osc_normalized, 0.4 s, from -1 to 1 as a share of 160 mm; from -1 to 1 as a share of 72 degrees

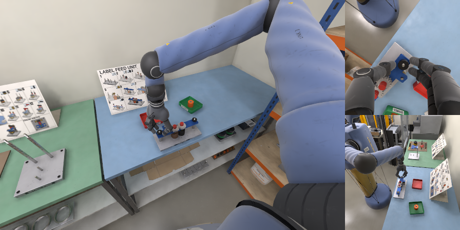R 598 -112 109, 0 0 -100, 72 69 0, 33, tips 0 -28 177, 15 27 178, -15 27 178. Base. Camera 135 -31 673, 68 -23 -70, -32 -95 0

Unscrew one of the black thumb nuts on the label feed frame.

[0.002, 0.001, -0.009, 0.000, 0.000, 0.000, 0.75, 0.000, 0.010, 0.000, 0.000, -0.002, 0.000, 0.000, -0.002, 0.000, 0.000, 0.000, 0.000]
